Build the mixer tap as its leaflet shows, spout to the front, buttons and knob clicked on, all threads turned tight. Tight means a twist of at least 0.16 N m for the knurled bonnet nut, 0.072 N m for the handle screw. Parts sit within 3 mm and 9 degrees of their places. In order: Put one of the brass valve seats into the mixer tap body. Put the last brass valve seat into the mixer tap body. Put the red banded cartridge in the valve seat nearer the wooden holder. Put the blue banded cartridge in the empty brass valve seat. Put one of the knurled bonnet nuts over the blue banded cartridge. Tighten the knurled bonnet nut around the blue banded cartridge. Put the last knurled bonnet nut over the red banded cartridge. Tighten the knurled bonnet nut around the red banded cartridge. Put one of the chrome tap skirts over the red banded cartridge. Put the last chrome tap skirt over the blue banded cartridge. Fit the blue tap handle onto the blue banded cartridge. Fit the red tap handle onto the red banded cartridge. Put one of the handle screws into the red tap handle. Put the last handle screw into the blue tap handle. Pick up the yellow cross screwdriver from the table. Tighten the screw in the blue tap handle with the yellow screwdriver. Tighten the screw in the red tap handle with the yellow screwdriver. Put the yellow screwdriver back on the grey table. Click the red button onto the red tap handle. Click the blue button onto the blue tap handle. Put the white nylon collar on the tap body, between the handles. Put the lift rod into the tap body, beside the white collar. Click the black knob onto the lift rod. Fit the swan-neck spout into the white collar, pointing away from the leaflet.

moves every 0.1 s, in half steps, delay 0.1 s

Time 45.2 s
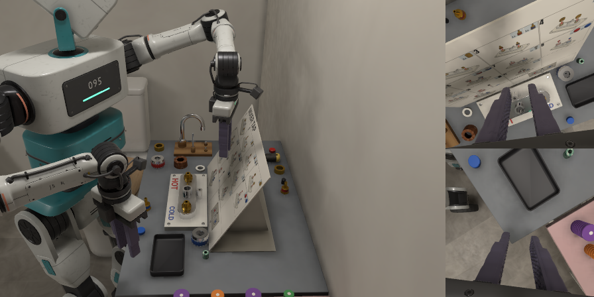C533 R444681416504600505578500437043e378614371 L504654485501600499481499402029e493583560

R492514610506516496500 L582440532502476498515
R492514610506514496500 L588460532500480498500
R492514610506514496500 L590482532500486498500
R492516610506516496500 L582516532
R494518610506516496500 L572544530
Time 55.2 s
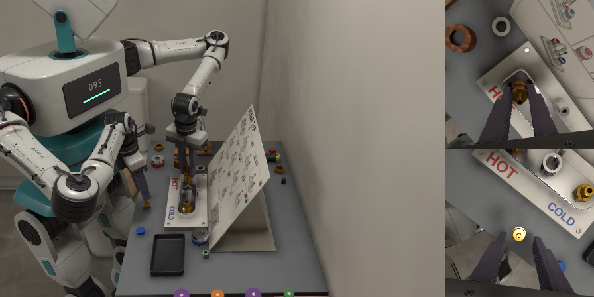C533 R440696485516598511553500415043e424633403 L473697514502600506593500462025e494607579

hold
L500500500500496498500
hold
hold
R500518502 L500500500500500500512
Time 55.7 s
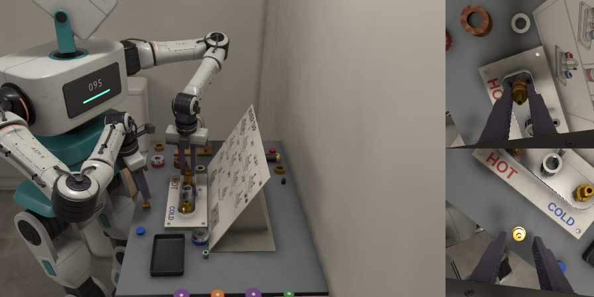C533 R440696485516598511553500415043e424632403 L473697514501600505599500485024e494607579

R502536504
R504546506
R506546504
R506538504
R504526502
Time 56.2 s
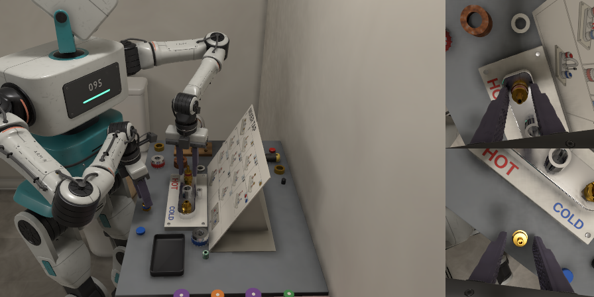C533 R441705486516598510553500415043e422637404 L473697514501600505599500484036e494607579

R502514502
hold
hold
R500500500498500500476
hold
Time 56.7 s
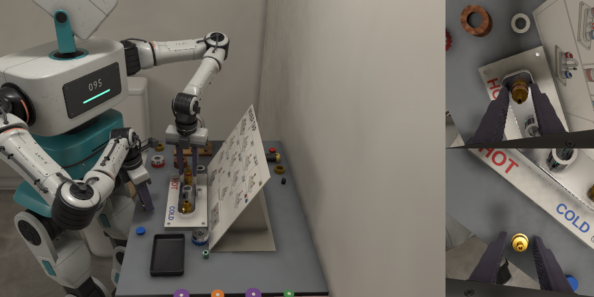C533 R441709486516598511553500415043e422639405 L473697514501600505599500485036e494607579

hold
hold
hold
hold
hold
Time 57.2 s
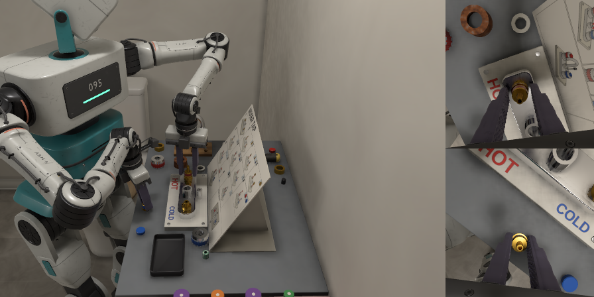C533 R441709486516598510553500415024e422639405 L473697514501600505599500485036e494607579

R500498500500500500493
R500498500500500500504
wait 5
L500478500
R502498500 L502454500
R504484500500502500500 L504446502500504500500
R510468498500510500500 L508450504500508500500
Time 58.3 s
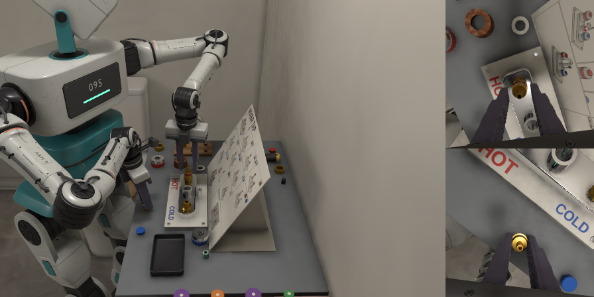C533 R441708486516598510553500415024e422639405 L473691514501600505599500484036e493605580

R528456492500528500500 L524450508502520500500
R548448484500546500500 L540448514502532500500
R564446480500560500500e518476512 L556438520502544500500
R572446478500568500500 L566428524502554500500
R578450478500572498500 L570424524502558500500
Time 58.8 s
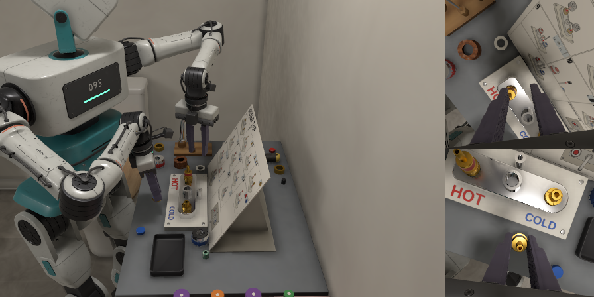C533 R453695483518598503517500401024e425634407 L483675518503600505590500457036e489600588

R580456476500574498500 L568424524502558498500e480478526
R574472476500566500500 L568424524502558498500
R562488478500556500500 L570424522504558498500
R542506484498536498500 L572426522504556496500
R524516492498518498500 L574428522502556496522
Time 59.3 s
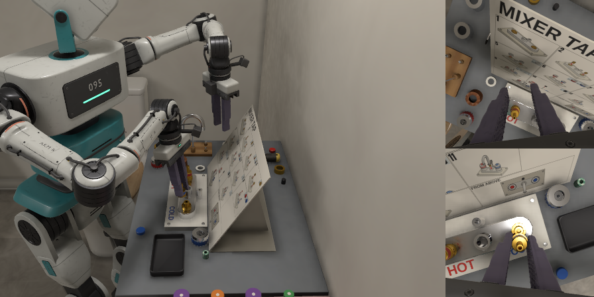C533 R472688477516598492457500410024e430631414 L502654524507600504555500416036e484595595

R510514498500506498500 L578436524502554496500
L582446524502550496500
L588468522502544494500
L588492522502536494500e504496492
L582524522500530496500
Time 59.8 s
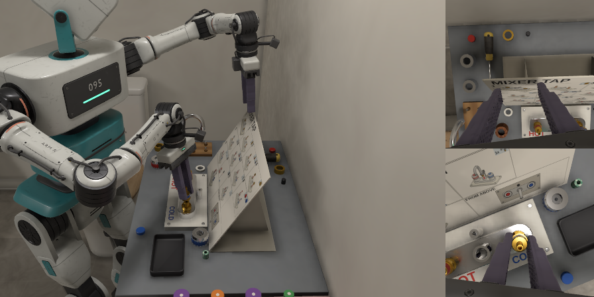C533 R474690476517598491453500412024e431632415 L524640531511599501512500401058e484593595

L570552522500526496500
L558576522500524496500
L548590520500524496500
L540598518500526498500
L536600518500526498500
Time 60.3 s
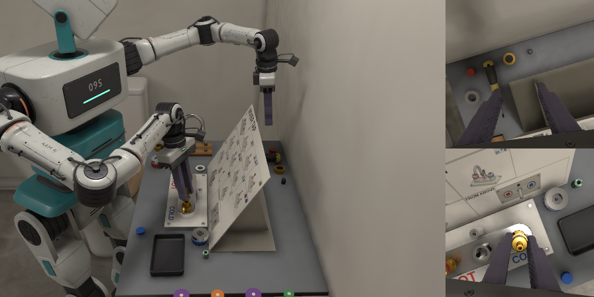C533 R474690476517598491453500412024e431632415 L541657536512599498487500401058e485599595

L536600518500522498500
L534600516500520498500e506522494
L534600514500518498500
L534598512500512498500
L530594508500500498500
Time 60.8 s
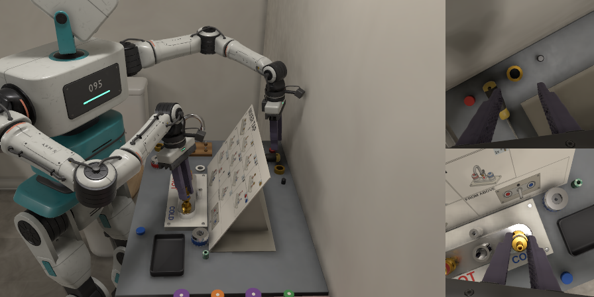C533 R474690476517598491453500412024e431632415 L551684541512599496468500405058e487606594

L526586504498488498500
L518562498498484498500
L510536498500486498500
L504514498500492498500
hold
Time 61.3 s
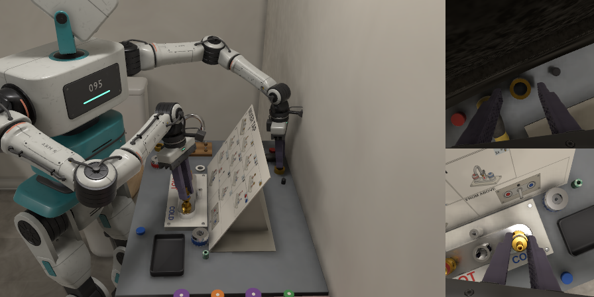C533 R474690476517598491453500412024e431632415 L556701542513599497477500403058e490613588

hold
R500508500
R502518500
R502524498
R500524500e496504498
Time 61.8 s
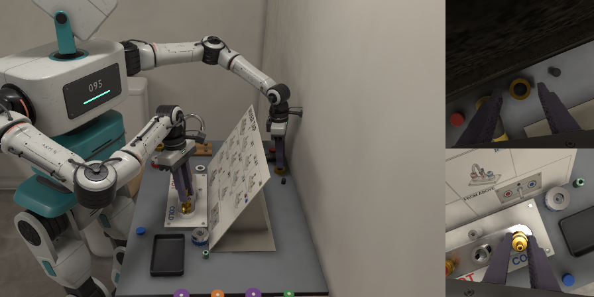C533 R474692476517598491453500412024e431633415 L556701541513599497477500403058e490613588

R500522500
R500518500
L500502500
hold
hold
hold
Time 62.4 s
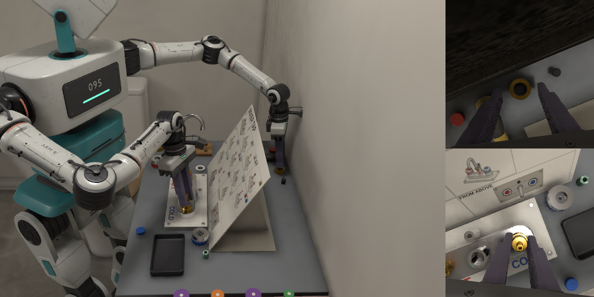C533 R474696476517598491453500412024e430634415 L556701541514599497477500403058e490613588

R500506502500464500500
R500506502500428500500
R500506500500414500500
R500506500500412502500
R500506500500412502500e490482474
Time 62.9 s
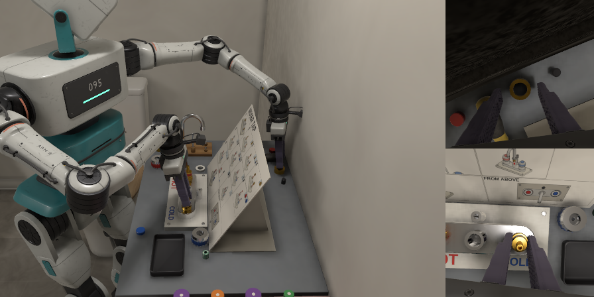C533 R474696477520598500502500400024e428633410 L556701541514599497477500403058e490613588

R498504502500412500500
R500500502500414500500
R500500500498412500500
R500500500498412500500
R500500500500418498500
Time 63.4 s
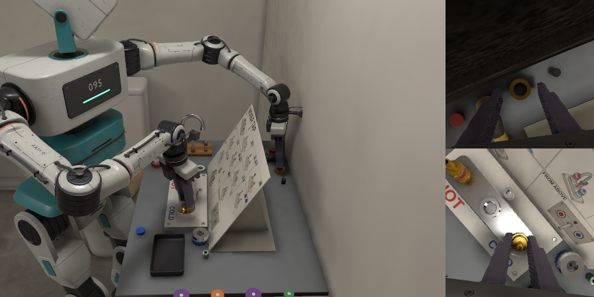C533 R474697477512598515574501433025e425629404 L556701541514599497477500403058e490613588

R500500500500448498500
hold
R502498498498496498500
hold
R502500500500498500512 L500504500
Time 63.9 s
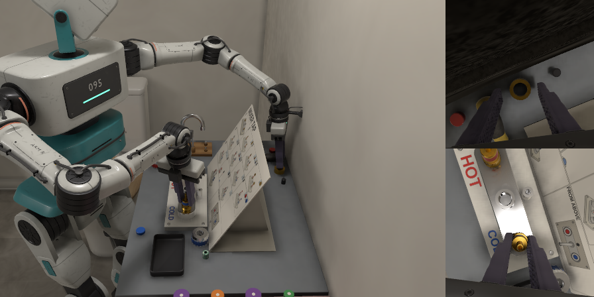C533 R474697477508598518591500459024e425628404 L556701541514599497477500403058e490613588

L502520498
L506540498
L504544500
R500500500 L502536500
L500520500
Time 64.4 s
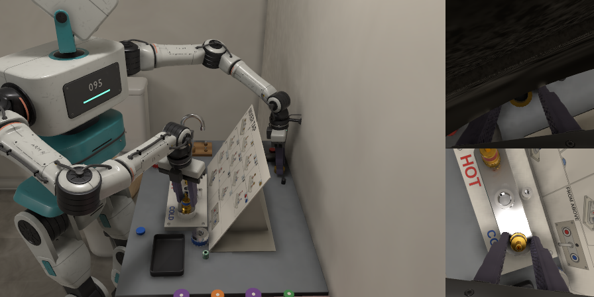C533 R474697477507598518591501459036e426628404 L557709541513599497478500403058e491616586

hold
hold
L500498500500500500475
hold
hold
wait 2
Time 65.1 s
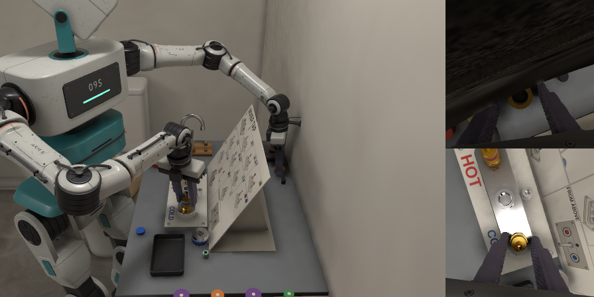C533 R474697477507598518591500459036e425628404 L556711541513599497477500403052e491617585

hold
hold
L500500500500500500492
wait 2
R500476500 L498480498500504498500
R500454500e504468494 L494458496500512498500
R498446498e504466494 L488436492500524498500
R498454492498500500500 L482420486500530498500
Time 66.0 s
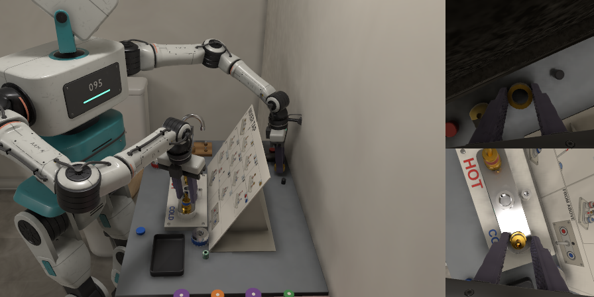C533 R474692477508598518591500459036e426625404 L556706541514599496473500404038e490615587

R498464472496500500500 L480408480498530500500
R494474446496500502500 L478404476498524500500
R490480418494500504500 L476402470500512500500
R490482402492500504500 L474404466
R490486394490500504500 L474406464500498502500e500462494
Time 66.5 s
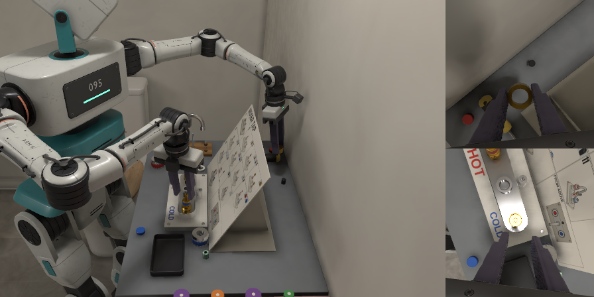C533 R473683466507599514591500459036e422620397 L550682535515599492453500412038e487607593

R488488392490500506500 L474406462500494502500
R488490392490500506500 L470406460500494500500
R488492394490500504500 L468408458500494500500
R490492398490500504500e462484470 L466410460500492500500
R490492406490500504500e468480476 L460414456500492500500
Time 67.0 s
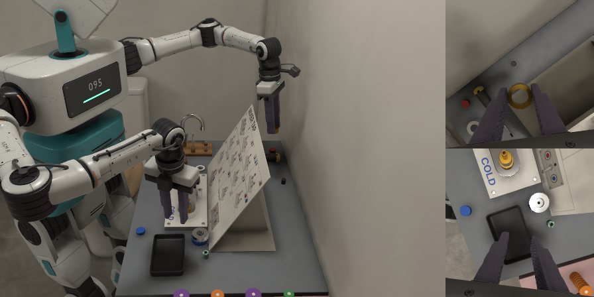C533 R470679437503600506591500459036e410616385 L543656525515599493457500410038e488598590

R492494428492500504500 L448428454500492500500
R494496452494500502500 L436444452500494500500
R498498476 L424470452500494502500e502474480
L416496450500494502500e502480484
L418524452500494502500e506492482
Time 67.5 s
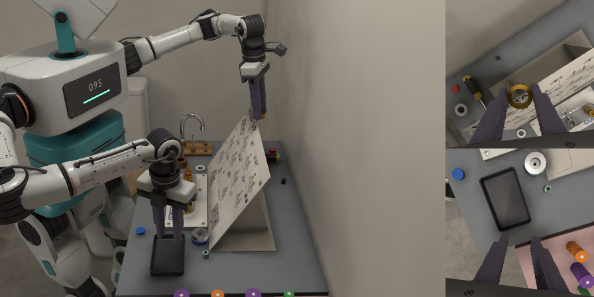C533 R468678420500600500591500460036e404613381 L527639512516598494463500407038e489590584

L422546452500494504500e510502478
L428560452500494504500e512506474
L432564454500496502500
L432566454500496502500
L432568454500494502500
